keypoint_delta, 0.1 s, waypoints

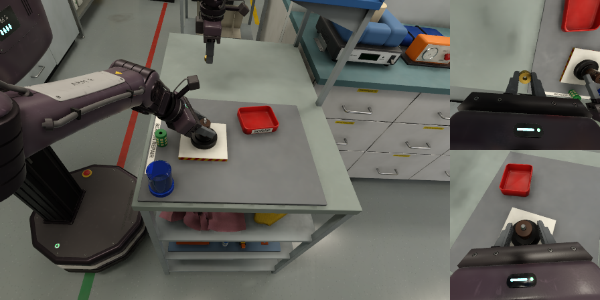R 3 503 472, 64 70 30, 43 -1 -90, 52. L -1 429 704, 0 100 0, 8 0 -100, 24. Base. Camera 1436, 9 79 61, 99 -11 0

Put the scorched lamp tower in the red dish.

R501499501511501473487501524 L500500499500500512502500490 B500500500
